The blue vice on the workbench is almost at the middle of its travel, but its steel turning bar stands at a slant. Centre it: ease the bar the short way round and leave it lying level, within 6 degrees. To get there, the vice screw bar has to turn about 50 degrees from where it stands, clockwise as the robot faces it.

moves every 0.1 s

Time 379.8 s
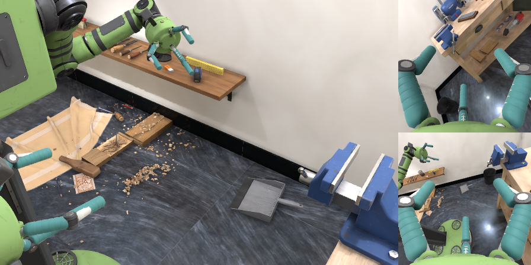C537 R460590337557527578582472450102e376619309 L489614470544521413410508456102e402625496

hold
L505503495499499500500
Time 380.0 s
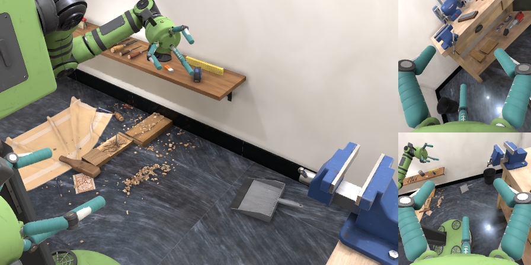C537 R460590337557527578582472450102e376619309 L489614470544521413410508456102e402625496

L513507487497497501500
L524512476495494502500
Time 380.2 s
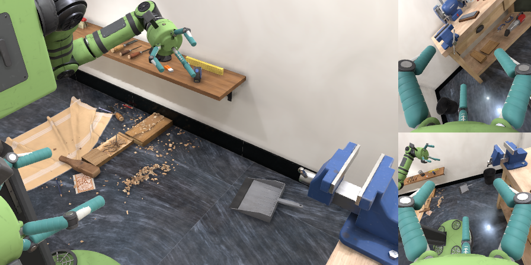C537 R460590337557527578582472450102e376619309 L491616468546520413411506455102e403626495

L533516467493491504500
L539519461491490504500
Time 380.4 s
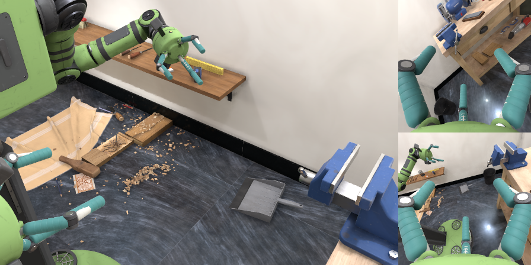C537 R460590337557527578582472450102e376619309 L497618462550517415414502450102e404629492

L541520459491489504500
L542520459491489504500
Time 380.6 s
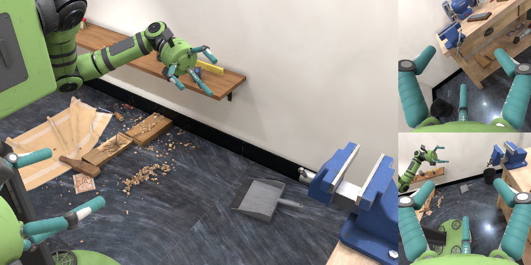C537 R460590337557527578582472450102e376619309 L505622455554514417417498445102e407632488

L542520459491488504500e518522467
L542520459491488504500e519521464
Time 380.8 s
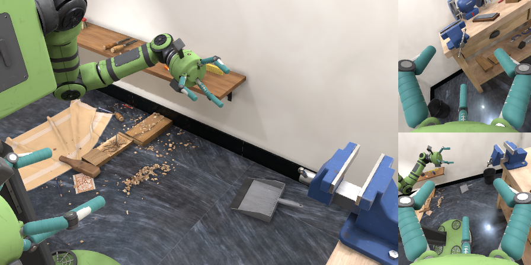C537 R460590337557527578582472450102e376619309 L512625449559511420420493440102e410636484

L542521459490488504500e519520461
L541521459491489505500e520517461
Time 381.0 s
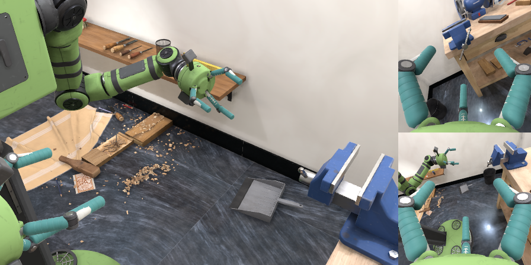C537 R460590337557527578582472450102e376619309 L519629442564507424425487435102e414639477

L541521459491489505500e521515460
L541521459491489505500
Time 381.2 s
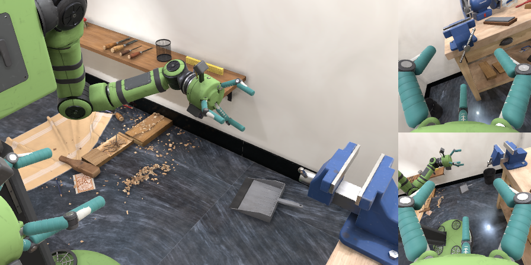C537 R460590337557527578582472450102e376619309 L526632435569505427429482432102e417642471

L542521459491488504500
L541521460491489504500
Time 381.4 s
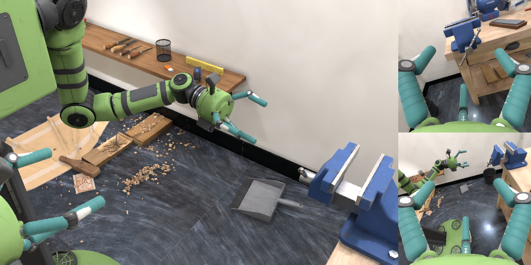C537 R460590337557527578582472450102e376619309 L533636428573503432434476428102e421644463

L538520462492489504500
L533518467493491504500
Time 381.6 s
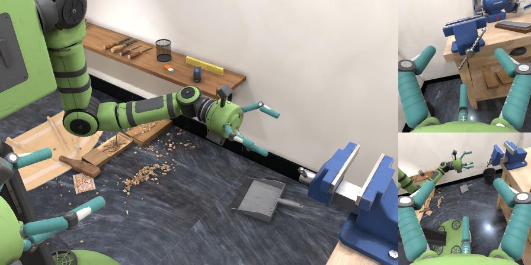C537 R460590337557527578582472450102e376619309 L540639422577501436439471426102e425645456

L528515473494492503500
L519510481496495502500
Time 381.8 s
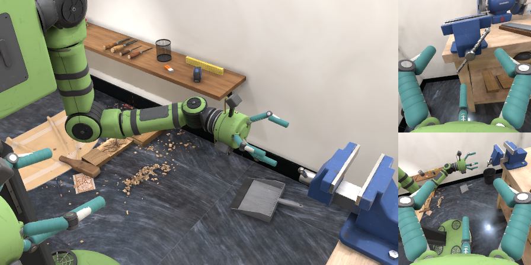C537 R460590337557527578582472450102e376619309 L544641417580500440443468425102e428645451

hold
L503502497499499501500
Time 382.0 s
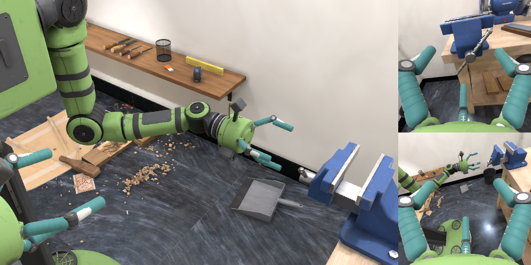C537 R460590337557527578582472450102e376619309 L546642416580500441444467424102e430645448

hold
hold
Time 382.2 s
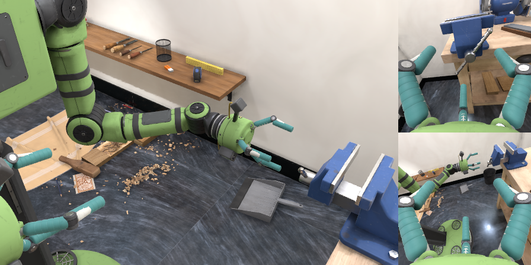C537 R460590337557527578582472450102e376619309 L546642416581500441444466424102e430645448

hold
L506510491500499500485
L513518481500499500464
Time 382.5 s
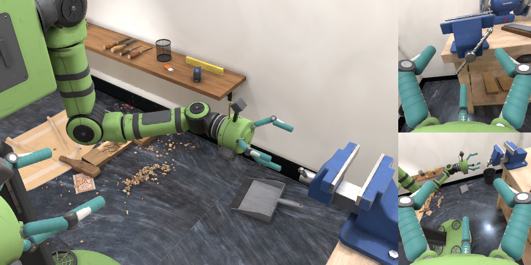C537 R460590337557527578582472450102e376619309 L546643415581500441444466424101e430645448

L522520472
L529515471
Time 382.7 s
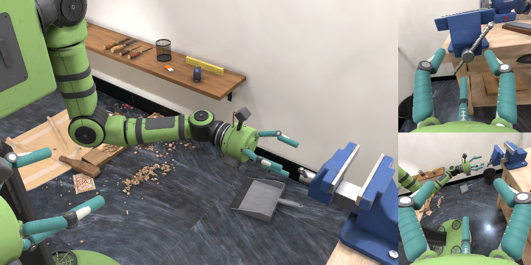C537 R460590337557527578582472450102e376619309 L549646411581500441445466424066e433645445

L528509475
L522504482
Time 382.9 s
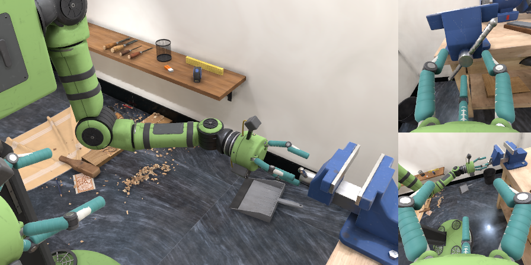C537 R460590337557527578582472450102e376619309 L555648406581499441445466424066e439644442

L513501490500500501500
hold
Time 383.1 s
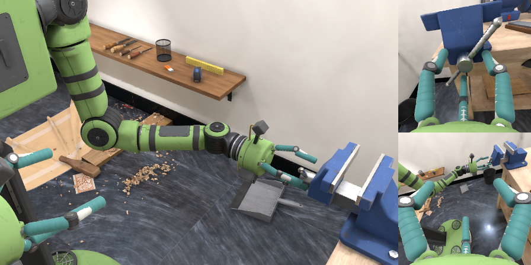C537 R460590337557527578582472450102e376619309 L558649404581500441445466424066e442643441

L501500499
hold
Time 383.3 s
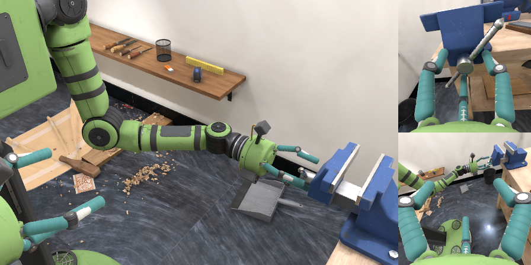C537 R460590337557527578582472450102e376619309 L558649404581500441445466424066e442643440

hold
hold
L500500500500500500460
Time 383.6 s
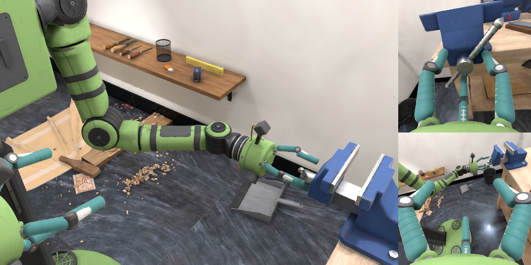C537 R460590337557527578582472450102e376619309 L558649404581500441445466424066e442643440

L500500500500500500460
L500500500500500500460
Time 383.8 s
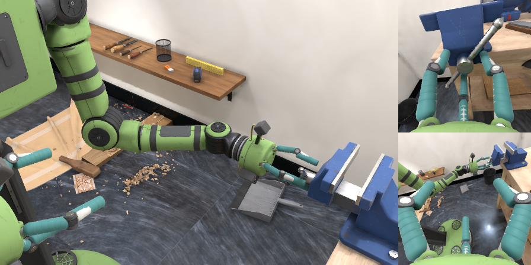C537 R460590337557527578582472450102e376619309 L558649404581500441445466424049e442643440

L500500500500500500460
L501500501500500500490
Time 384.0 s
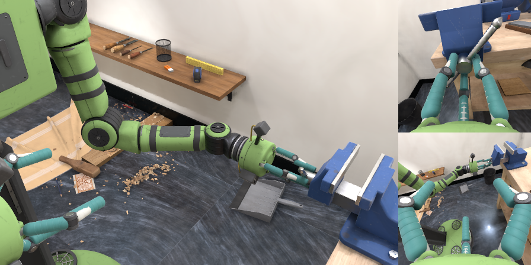C537 R460590337557527578582472450102e376619309 L558649403581500441445466424030e442643440

L501500501500500500490
L501500501501500499490
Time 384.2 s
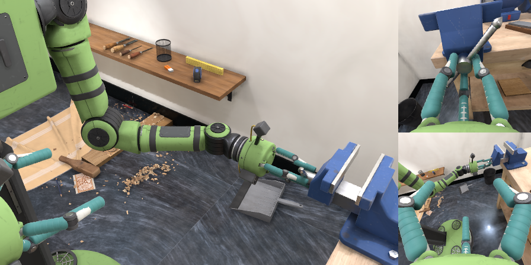C537 R460590337557527578582472450102e376619309 L558649403581500441445466424030e442643440

L501500501506500496500
L501500501513500491500
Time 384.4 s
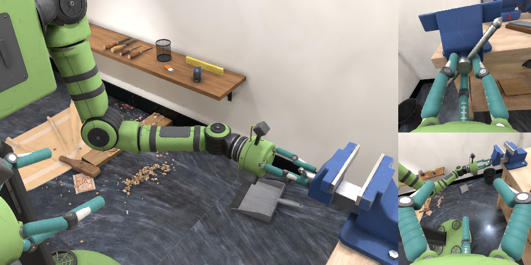C537 R460590337557527578582472450102e376619309 L558649403581500442445467423030e442643440

L501500501521500485500
L501500501526500481500
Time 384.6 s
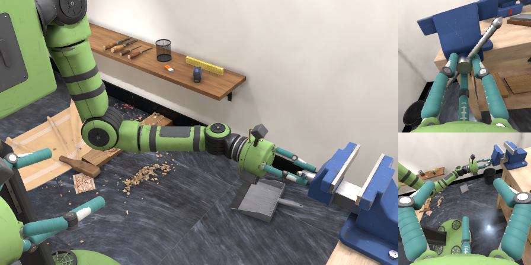C537 R460590337557527578582472450102e376619309 L558649403581500442443480421030e442643441

L501500501529500479500
L501499501530500479500
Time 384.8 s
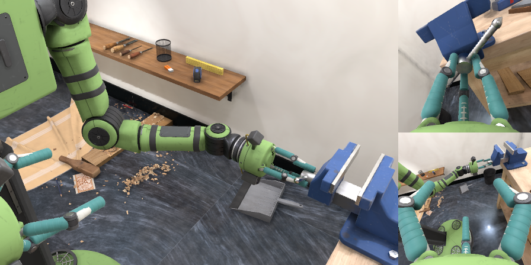C537 R460590337557527578582472450102e376619309 L558649403581499442442500419030e442643442

L501499501529500480500
L501499501527500481500
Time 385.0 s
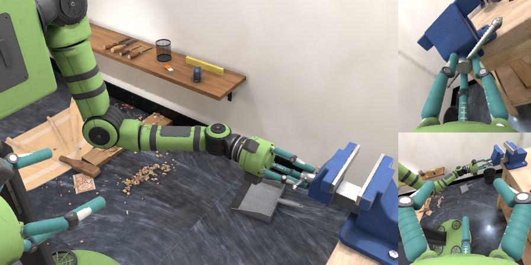C537 R460590337557527578582472450102e376619309 L558649403581499441443521421030e442643443

L501499501524500484500
L500499501519500487500
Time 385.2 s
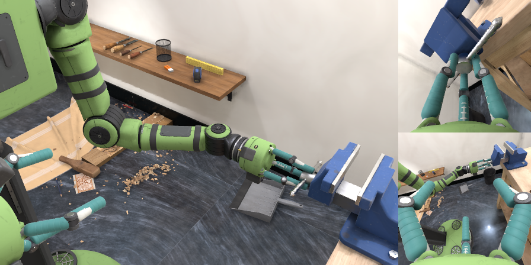C537 R460590337557527578582472450102e376619309 L558649403581499441446539425030e442643443

L500499501512500493500
hold
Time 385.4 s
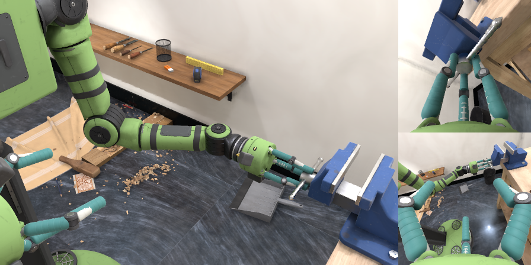C537 R461590337557527578582472450102e376619309 L558649403581499441449548429030e442643444

hold
hold
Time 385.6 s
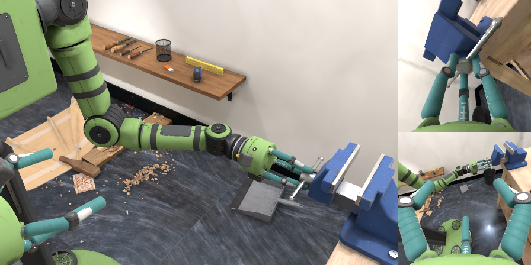C537 R461590337557527578582472450102e376619309 L558649403581499441449549429030e442643444

L500499501501500501521
hold
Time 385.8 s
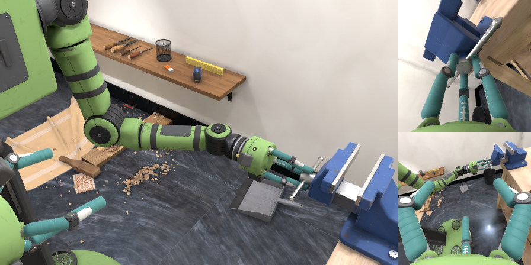C537 R461590337557527578582472450102e376619309 L558649403581499441449549429034e442643444

L500500501
hold
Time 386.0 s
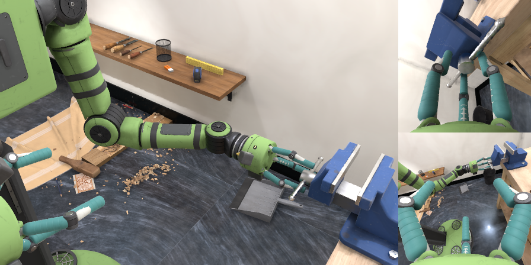C537 R460590337557527578582472450102e376619309 L558648404581500441449549430051e443643445

L497502501501500500540
L485502510501500500540
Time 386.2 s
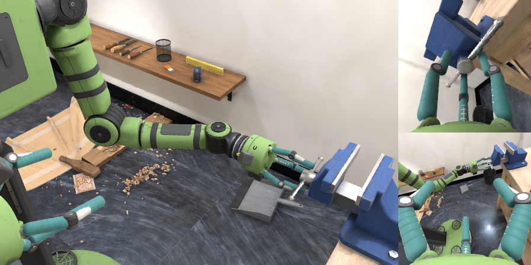C537 R460590337557527578582472450102e376619309 L558649404581500441449550430061e442643445

L469501522500500500540
L455500533500500500518
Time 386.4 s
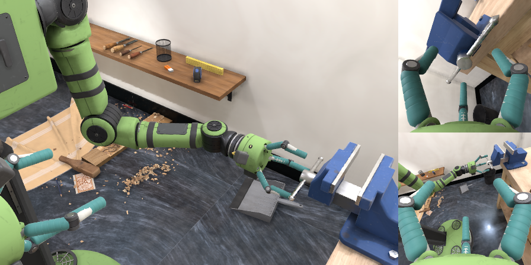C537 R461590336557527578582472450102e376619309 L554649406581501441449550430102e438644447

L451499536
L464499527
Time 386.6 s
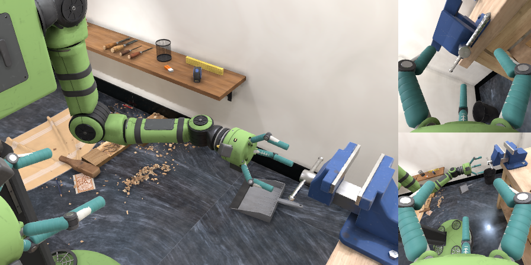C537 R460590337557527578582472450102e376619309 L546649413581501441449550430102e430645450

hold
hold
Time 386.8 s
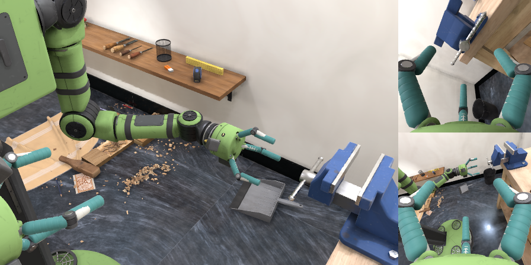C537 R460589337557527578582472450102e376619309 L541648416581500441449550430102e425645452

hold
hold
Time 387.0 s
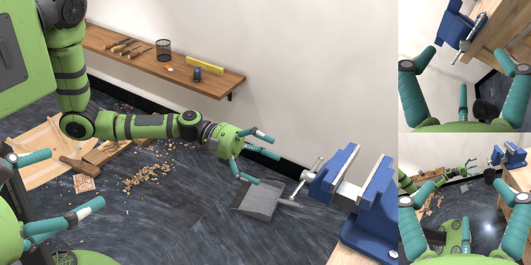C537 R460590337557527578582472450102e376619309 L541649416581500441449550430102e425645452

hold
hold
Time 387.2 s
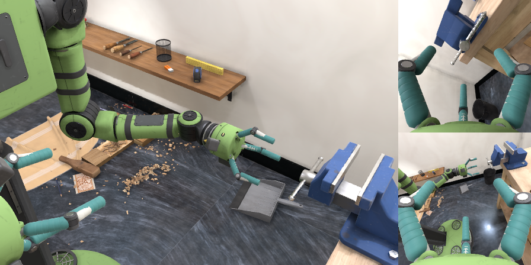C537 R460590337557527578582472450102e376619309 L541649416581500441449550430102e425645452

hold
L500500500
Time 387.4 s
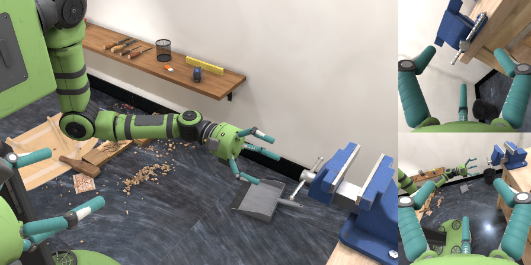C537 R460590337557527578582472450102e376619309 L541649416581500441449550430102e425645452

hold
hold
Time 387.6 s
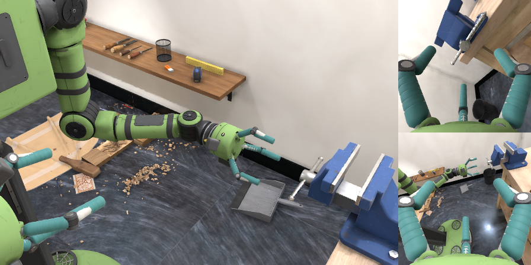C537 R460590337557527578582472450102e376619309 L541649416581500441449550430102e425645452

hold
hold
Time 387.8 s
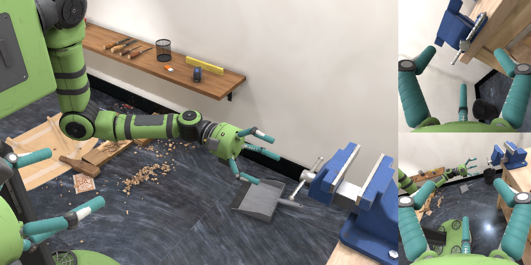C537 R460590337557527578582472450102e376619309 L541649416581500441449550430102e425645452

hold
hold
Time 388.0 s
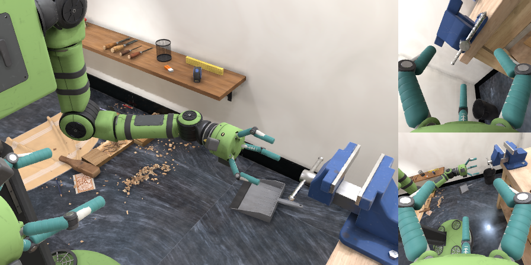C537 R460590337557527578582472450102e376619309 L541649416581500441449550430102e425645452

hold
hold
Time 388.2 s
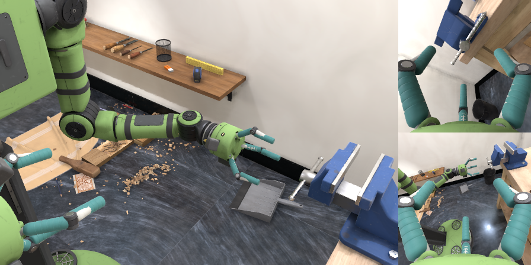C537 R460590337557527578582472450102e376619309 L541649416581500441449550430102e425645452

done
